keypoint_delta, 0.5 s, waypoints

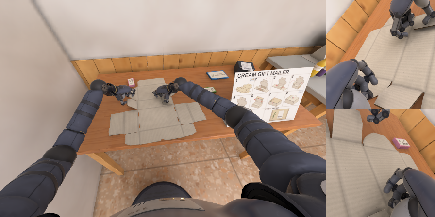R -17 579 550, -8 99 6, -82 -10 56, 30, tips 15 16 107, 16 78 107, 6 43 75, -10 40 66, -21 39 59. L -212 539 511, 6 99 9, -56 11 -82, 29, tips 16 -16 107, 16 -78 108, 6 -43 75, -10 -40 66, -22 -39 59. Base. Head -7 51. Camera 1370, 0 77 63, 100 0 0

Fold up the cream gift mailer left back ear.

R499513499501500496494499501t506498500i499500500m500500500r500500500l501500500 L550490511503499502497501494t502498499i500500500m500500500r500501500l500501500 B500500500
